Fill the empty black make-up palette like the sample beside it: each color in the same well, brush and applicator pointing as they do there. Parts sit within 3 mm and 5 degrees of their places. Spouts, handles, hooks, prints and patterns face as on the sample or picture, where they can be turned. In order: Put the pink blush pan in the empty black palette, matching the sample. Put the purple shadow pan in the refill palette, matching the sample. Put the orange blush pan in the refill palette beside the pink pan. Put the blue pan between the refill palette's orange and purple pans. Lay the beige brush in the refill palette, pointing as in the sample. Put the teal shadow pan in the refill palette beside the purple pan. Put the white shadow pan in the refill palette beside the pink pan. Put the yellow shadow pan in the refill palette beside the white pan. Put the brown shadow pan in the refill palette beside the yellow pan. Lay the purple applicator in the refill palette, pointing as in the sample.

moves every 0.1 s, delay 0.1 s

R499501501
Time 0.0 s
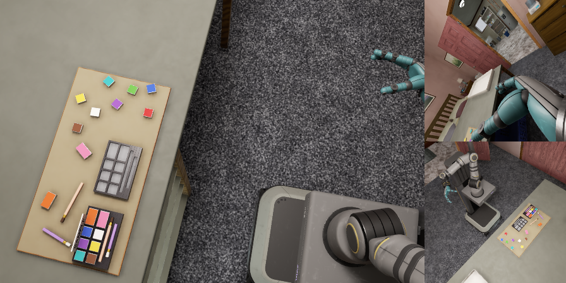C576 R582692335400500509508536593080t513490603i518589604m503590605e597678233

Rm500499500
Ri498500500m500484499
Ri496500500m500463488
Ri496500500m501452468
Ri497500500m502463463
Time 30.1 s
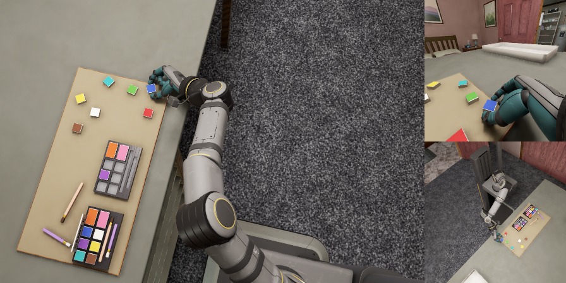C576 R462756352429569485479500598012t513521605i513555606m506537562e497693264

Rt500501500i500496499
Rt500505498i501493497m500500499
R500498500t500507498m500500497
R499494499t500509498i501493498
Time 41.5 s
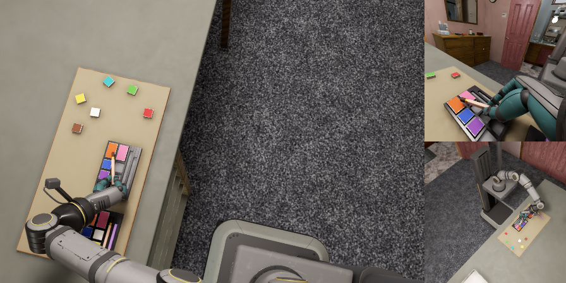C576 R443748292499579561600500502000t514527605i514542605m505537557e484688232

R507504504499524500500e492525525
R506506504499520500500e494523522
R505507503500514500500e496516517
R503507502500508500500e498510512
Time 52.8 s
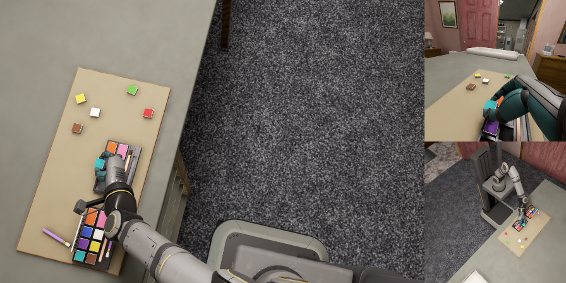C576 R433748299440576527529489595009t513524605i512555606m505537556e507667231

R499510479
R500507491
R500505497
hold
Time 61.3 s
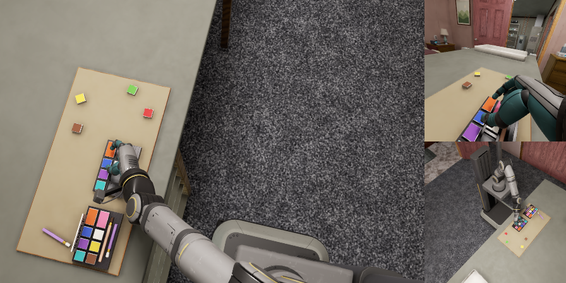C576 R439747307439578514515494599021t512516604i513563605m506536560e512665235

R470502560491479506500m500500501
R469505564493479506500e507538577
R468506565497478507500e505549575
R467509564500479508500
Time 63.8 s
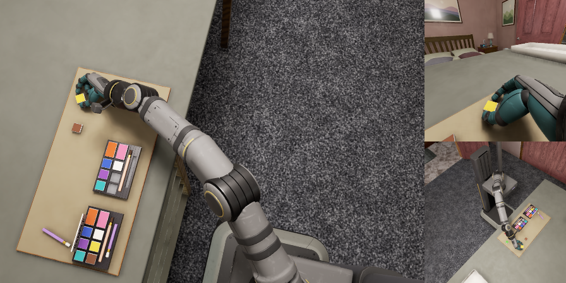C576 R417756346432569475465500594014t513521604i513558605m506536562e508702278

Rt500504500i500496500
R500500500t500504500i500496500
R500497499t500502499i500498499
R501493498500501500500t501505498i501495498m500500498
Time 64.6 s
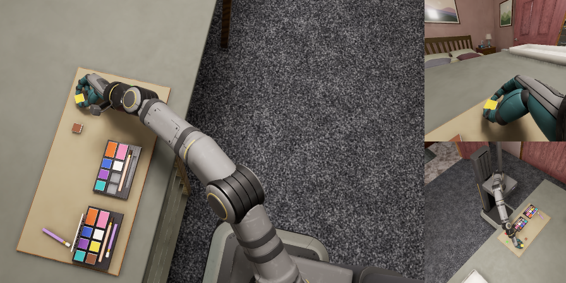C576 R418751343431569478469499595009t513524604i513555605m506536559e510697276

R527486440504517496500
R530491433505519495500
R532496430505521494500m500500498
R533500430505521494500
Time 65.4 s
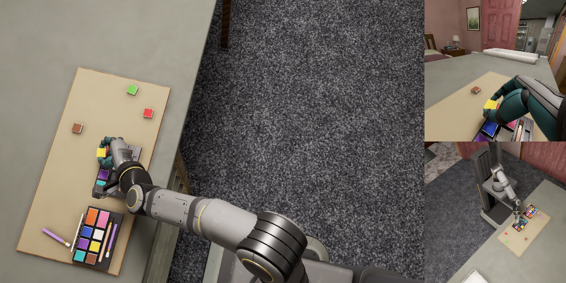C576 R436747305435575513510490599009t513524604i513555605m506536555e522668253

R517514466502512496500
R510512479
hold
hold
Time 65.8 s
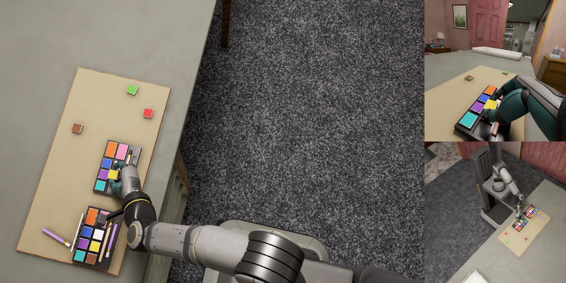C576 R441751295440577523521487597009t513524604i513555605m506536555e520666246

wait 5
R499502501
hold
hold
hold
R499503500501501500500
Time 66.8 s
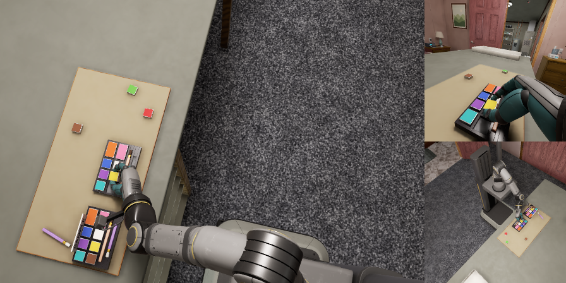C576 R441751294440577523522488597009t513524604i513555605m506536555e520666246

R499504500501502500500
R498506499
R498506500
hold
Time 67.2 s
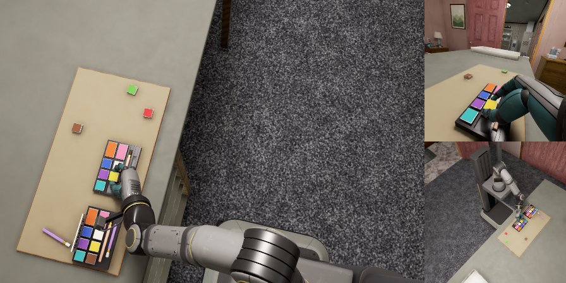C576 R441752294441577525523487596009t513524604i513555605m506536555e519666247

R499504500
hold
R500502500
hold
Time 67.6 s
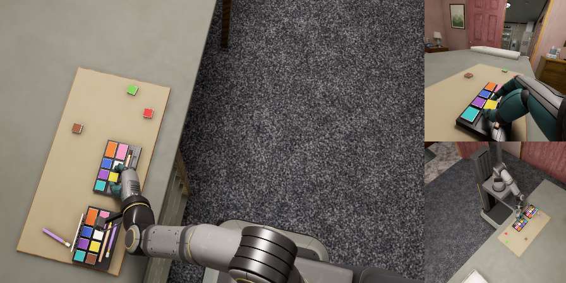C576 R441753294441577525523487596009t513524604i513555605m506536555e518667248

hold
R500501501500500499500t500503499i500497499
Rt500501500i500500501
R499500501t500499500i500501500
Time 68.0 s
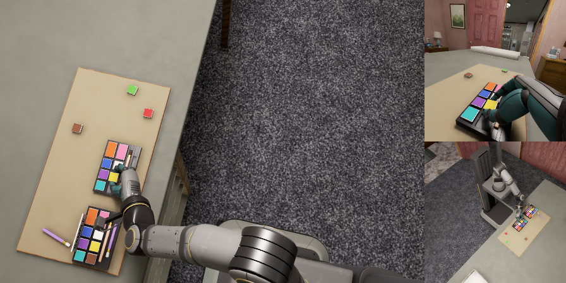C576 R441753294441577525523487596010t513524604i513555605m506536555e518667248

R499499500t500499500i500502500
R499497500t500498500i500503500
R499494501t500497500i500504500
R496489506499500500500t500493500i500506500m500500503
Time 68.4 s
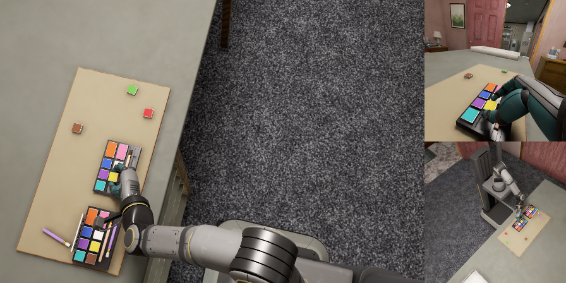C576 R441752294441577525523486596013t512522604i513558605m506536555e518667247

R491486513499500501500m500500505
R482487524498500503500m500500505
R473490536497500506500m500500504e496510520
R466495545496500507500e490518530
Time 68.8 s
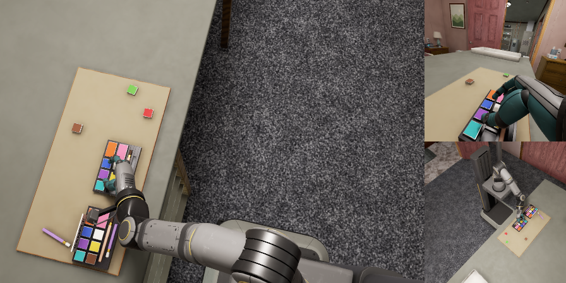C576 R437748298440576524524488596021t512516604i513563605m506536560e519666247

R463500551496500508500e486524535
R461506552496501508500m499500501e483529536
R462511552496501508500
R466515547496501508500
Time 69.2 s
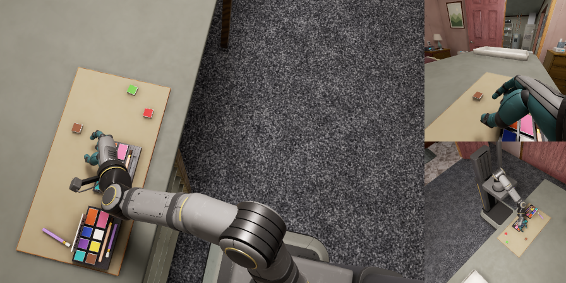C576 R426747313434573521525495597022t512515604i513563605m505536562e515673257

R472517539497500507500
R481515526
R489512515
hold
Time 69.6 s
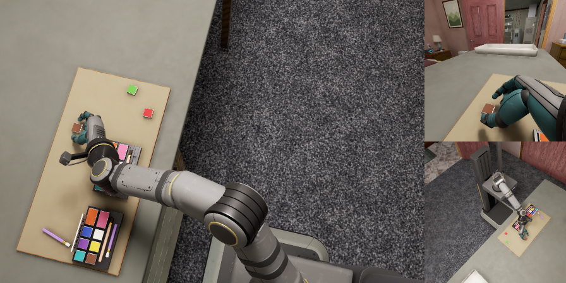C576 R417752325430569518525500597022t512515604i513563605m505536562e509684266

hold
R500503501
hold
hold
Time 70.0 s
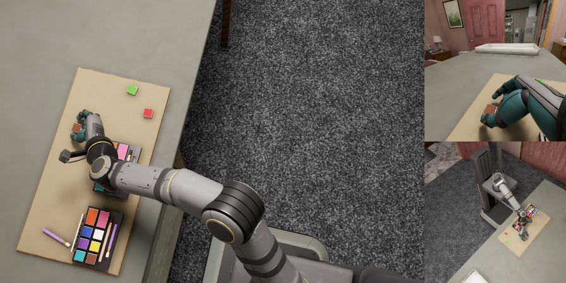C576 R416753326429568518525500597022t512515604i513563605m505536562e508685267

hold
R500507500t501505500i500495500
R499512500
R499513500t500505500
Rt500504500i500495500
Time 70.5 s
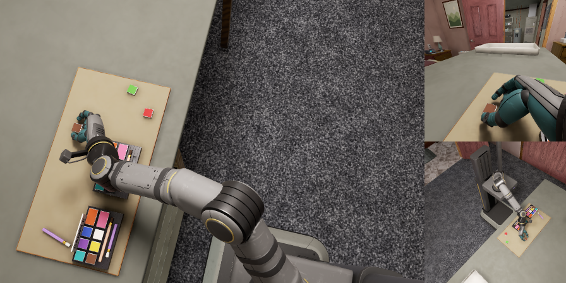C576 R416754326429568519525500597017t513518605i513560605m505536562e508686267

Rt500504500i500495500
Rt500504500i500495500
Rt500504500i500495500
R500501499t500501499i500498499
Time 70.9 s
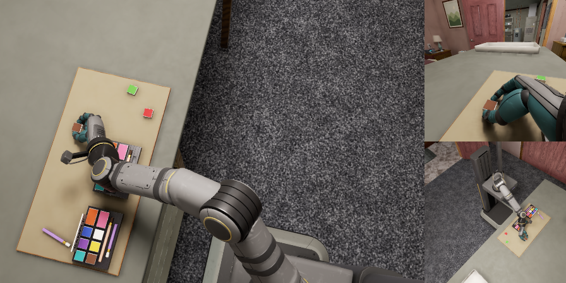C576 R416756326429568519525500597011t513522605i513555606m505536562e507687268

R500498499t500505498i500494498m500500499
R501494498t500506498m501500497
R505487493t500507499
R510483485501500498500i501494499m500500497
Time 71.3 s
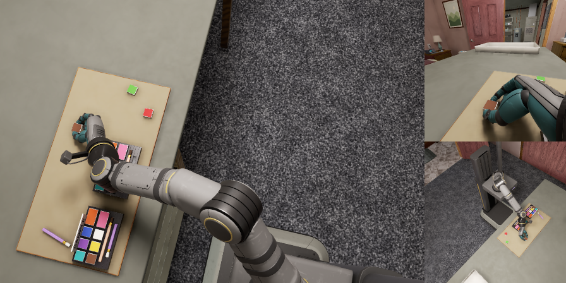C576 R416755326429568519525500597010t513523604i513554605m505536560e507686267

R518481471502500497500m500500497
R525483458502499495500
R532487448503499494500
R536492442504499493500m500500498
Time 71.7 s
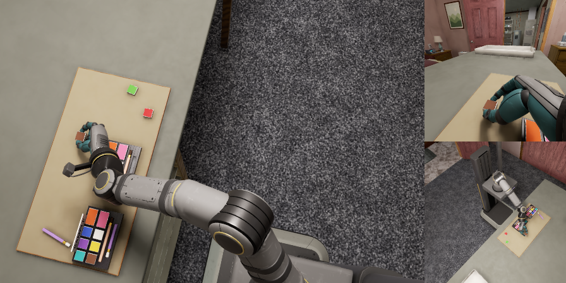C576 R423748314432571520524496597009t513523604i513554605m506536557e513676260

R537499439504499492500
R537504440504499492500e518474465
R533508446503500493500
R529512455503500494500
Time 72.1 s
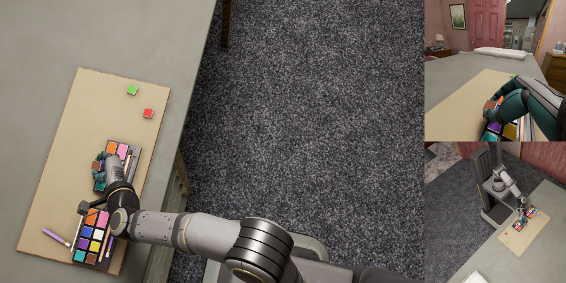C576 R433748298437574522523491597009t513523605i513554605m506536556e517669251

R520512469502500495500
R512511481
hold
hold
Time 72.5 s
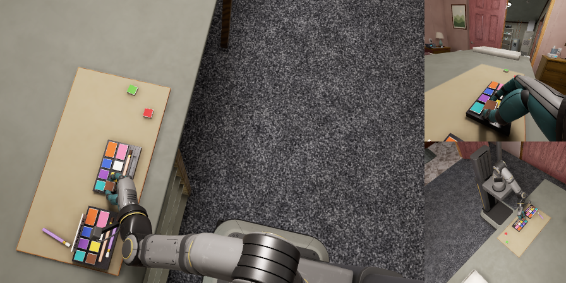C576 R440751288440577524522488597009t513523605i513554605m506536555e519666245

R500503499
hold
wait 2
R499503501
R499504500501501501500
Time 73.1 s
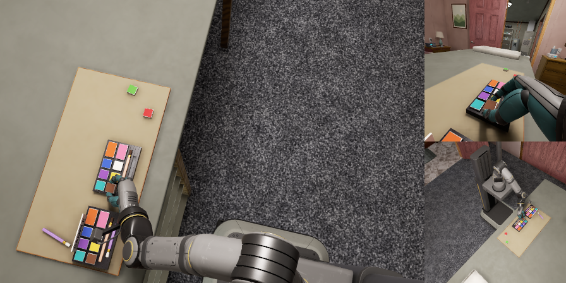C576 R440751287440577524522488597009t513523605i513554605m506536555e519666245

R499506500
R499506500
R499506500
hold
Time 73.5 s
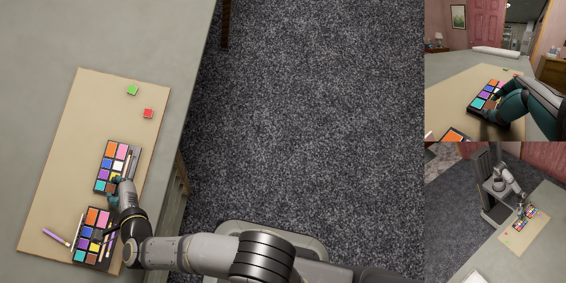C576 R440753287440576525523487596009t513523605i513554605m506536555e517666246

hold
R499501501
hold
hold
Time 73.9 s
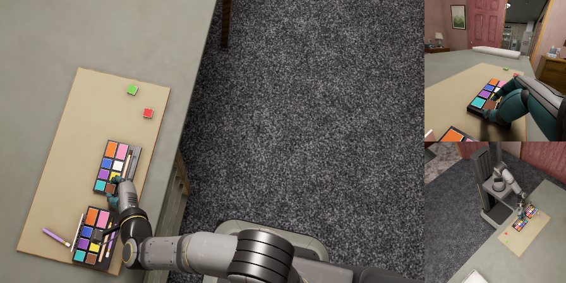C576 R439753287440576525523487596009t513523605i513554605m506536555e517667247

hold
R500501500500500499500t501504499i501496499m500501499
Rt500501500i500499500m500501500
R500500500t500499500i500501500m500499500
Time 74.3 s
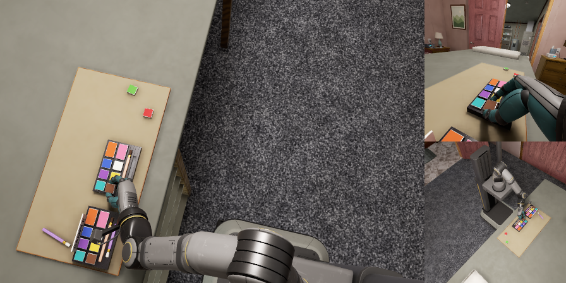C576 R439753287440576525523487596010t513523605i513554606m506537555e517667247

R499499500t500499500i500501500m500499501
R499494501t500498500i500502500
R500490501500500501500t500498500i500503500
R500491500t500495500i500506500m500500501
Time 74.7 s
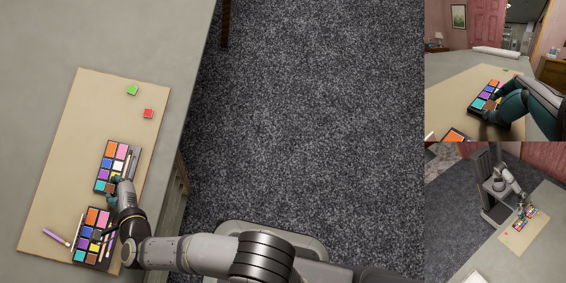C576 R439752287441577525523487596012t512521605i513556606m506536556e517666246

R500495500i500506500m500500503
Rm500500505
hold
Rm500501503
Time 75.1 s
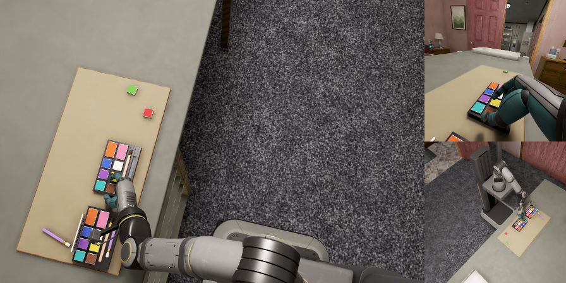C576 R439749287440576525523487596020t512517605i513562606m506536559e519665244

Rm500501502
R499501500t500505500i499496500
R496498496499502499500t500506500i499494500
R490494490498504499500i500494500
R480489479497508498500i500496499
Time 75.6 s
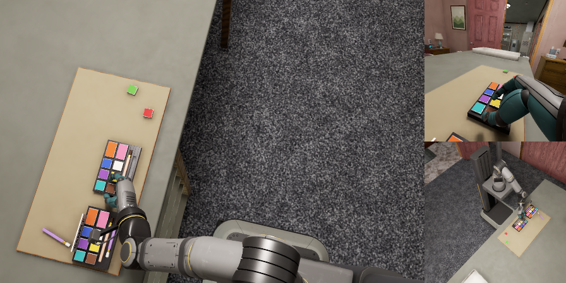C576 R439749287440576525524487596016t512520605i512560606m506537562e519665244

R470485469495511497500t501507498i501492498m500500499
R462485460493515495500t500501500i500498500m500500501
R457489453491517494500t501504499i501495499m500500499
R455498450490518494500t500503499i500496499m500500497
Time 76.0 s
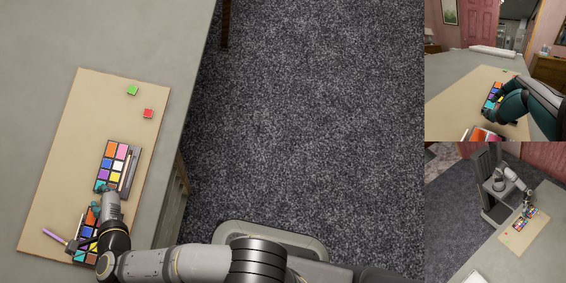C576 R431744279445579528534490594007t513525604i513553605m506537562e514667245

R455506450490518495500t500499500i500502500m500500501
R459514455492516496500
R465519462493514497500m500500502
R476521473495509498500
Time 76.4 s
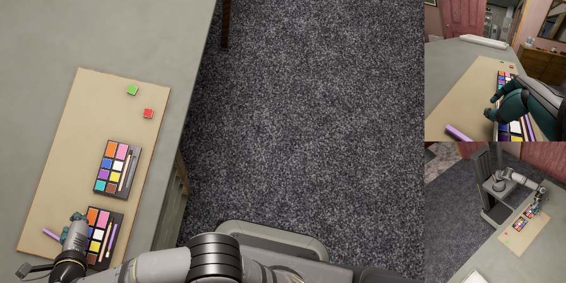C576 R418745264455584529551497586007t513525604i513553605m506537562e497678245

R486521484497506499500
R493517492
R497513497e494509502
R499508500
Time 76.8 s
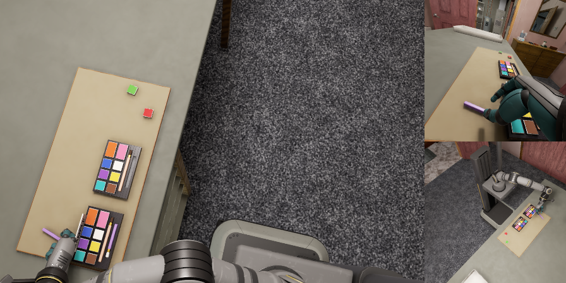C576 R412751257459587529558500581009t513524604i513555605m506537562e488687242

hold
hold
hold
hold
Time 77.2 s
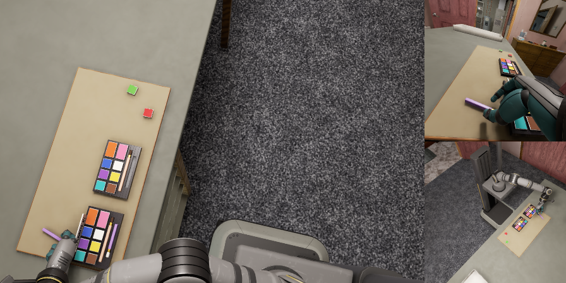C576 R411753257459587529558500581009t513524604i513555605m506537562e487688243

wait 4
R500507501t500504500i500497500
R500512501
R500513501i500497500
Rt500503500i500497500
R501506500t500503500i500497500
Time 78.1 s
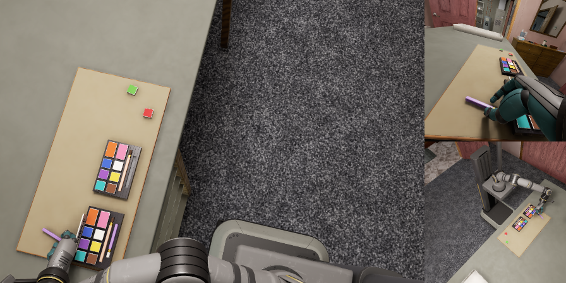C576 R411755257459587529558500581004t513527604i513552605m505536562e486689243

Ri500496500m500500501
Rt500503500i500496500
Rt500503500i501496500
R501500500t500503500i501496500
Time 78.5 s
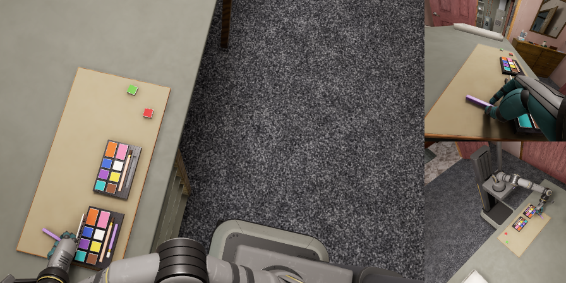C576 R411755257460587529558499581000t513530604i513549605m505536562e486690243

R501495500t500501499i500498499
R502488501t500504498i500495498m500500498
R503480502500502501500m500500497
R506477506499506500500t500504499i500497499
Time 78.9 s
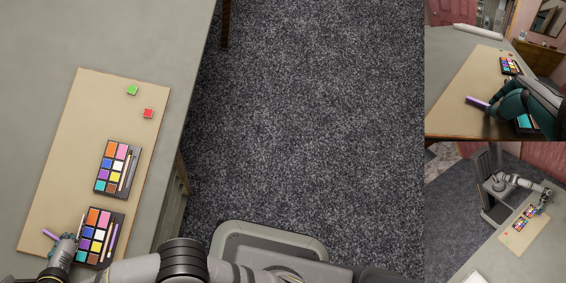C576 R411754257460587529558500581000t513530604i514547605m505536562e486689243

R510478511498511500500m500500497
R516481517498516500500
R521484521497521500500
R523487523497523500500
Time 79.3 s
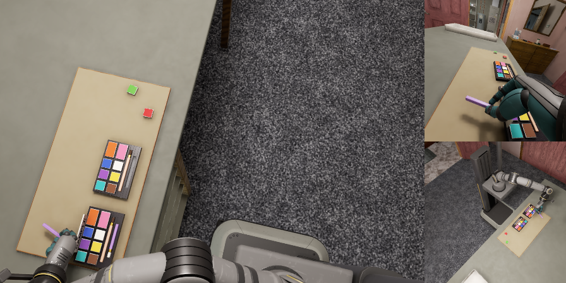C576 R414747260462587531566501576000t513531604i514547605m505536558e488686244

R524489524497525500500
R525492525497525500500
R525494525497525501500
R525496526497525501500
